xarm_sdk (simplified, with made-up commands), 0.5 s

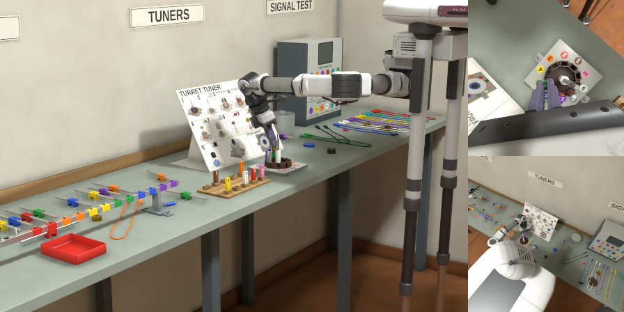R 580 284 85, -22 -30 -93, -81 59 0, 8. Base. Camera -793 2336 659, 58 -78 -24, -80 -60 -1
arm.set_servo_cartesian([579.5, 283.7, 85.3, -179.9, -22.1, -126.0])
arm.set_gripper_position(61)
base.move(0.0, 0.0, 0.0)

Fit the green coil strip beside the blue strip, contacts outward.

arm.set_servo_cartesian([579.2, 283.5, 74.3, -179.9, -22.1, -126.0])
arm.set_gripper_position(39)
base.move(0.0, 0.1, 0.0)
